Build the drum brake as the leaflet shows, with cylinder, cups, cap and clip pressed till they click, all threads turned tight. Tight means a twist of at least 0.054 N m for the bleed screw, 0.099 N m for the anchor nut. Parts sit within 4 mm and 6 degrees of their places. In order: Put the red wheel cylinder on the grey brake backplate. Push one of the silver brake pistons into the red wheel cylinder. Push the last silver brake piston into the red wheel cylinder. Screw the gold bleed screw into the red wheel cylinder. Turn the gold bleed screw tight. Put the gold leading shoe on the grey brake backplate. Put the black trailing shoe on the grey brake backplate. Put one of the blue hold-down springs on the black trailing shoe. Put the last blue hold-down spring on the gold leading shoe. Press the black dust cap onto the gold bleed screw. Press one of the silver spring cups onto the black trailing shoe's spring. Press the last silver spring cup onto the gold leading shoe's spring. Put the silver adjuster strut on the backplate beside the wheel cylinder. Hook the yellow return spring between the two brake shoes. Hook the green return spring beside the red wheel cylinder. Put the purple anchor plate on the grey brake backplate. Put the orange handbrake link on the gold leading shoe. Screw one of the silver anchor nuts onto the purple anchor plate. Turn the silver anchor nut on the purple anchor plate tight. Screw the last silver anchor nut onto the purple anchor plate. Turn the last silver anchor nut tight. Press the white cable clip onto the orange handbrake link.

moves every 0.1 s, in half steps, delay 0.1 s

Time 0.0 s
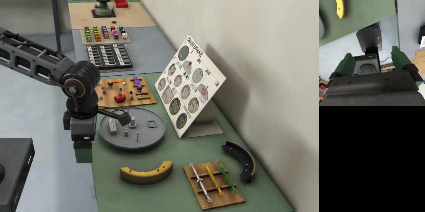C534 R461644405500600500508500400094e381577422

hold
B504500505
B514500518
B527501535
R505502504 B539502551
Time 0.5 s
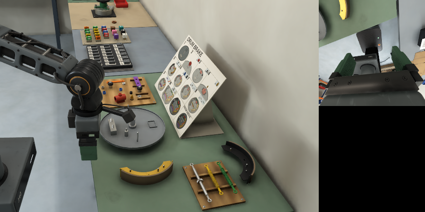C534 R464643407501600500510500400094e383577423

B547503560
B552503565
B553503564
B550503561
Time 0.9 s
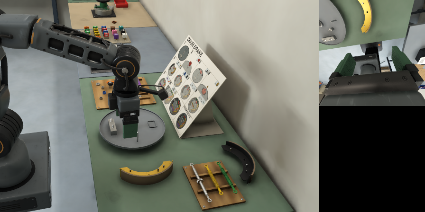C534 R488644434500600501530500405094e402577431

B542502553
B531501538
B519501522
B507500509
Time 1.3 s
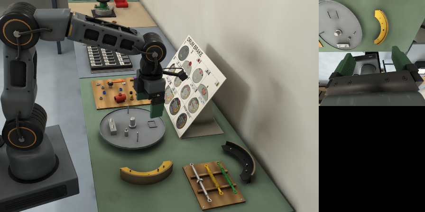C534 R501644456500600500543500410094e419577441

R498498496
hold
hold
hold
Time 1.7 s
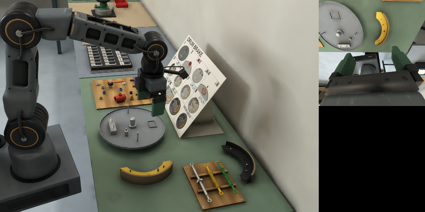C534 R502644457500600501544500410094e420577442

hold
R498484503
R495470514500500500460
R483480550500498500460
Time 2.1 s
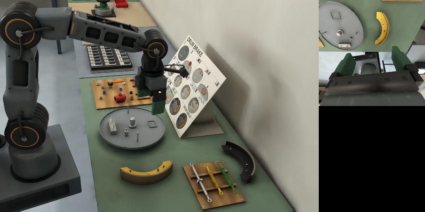C534 R501641457500600501544500410094e420577442

R473502587500498500460
R467518605500498500500
R464524605500498500460
R464528605500498500466
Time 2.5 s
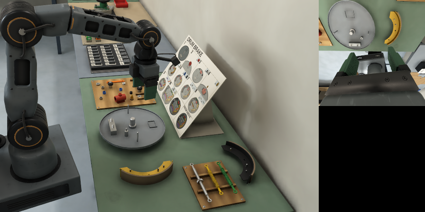C534 R496641473500600500545500411076e419577444

R466532607500496500500
R467536605
R465538604502498501500
R466540602502498501500
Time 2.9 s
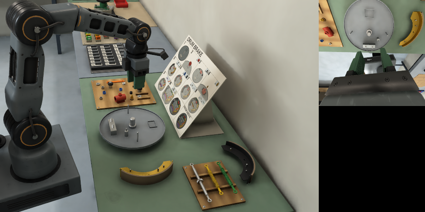C534 R487649499500600499547499412042e422578449

R466542602500496500500
R466546602
R468550600502498501500
R470556597503498500500
